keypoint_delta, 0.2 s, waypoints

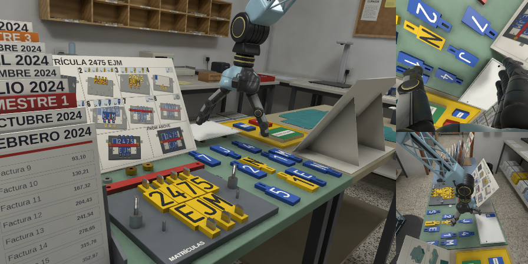R 127 242 918, -5 100 1, -94 -5 33, 152, tips 0 -100 172, 30 96 175, 0 96 175, -30 97 174. Base. Camera 335, 3 29 96, 100 -9 0

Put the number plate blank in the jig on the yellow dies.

R484505550488501478512498530t500502501i500499500m500500501r500499501 B500500500
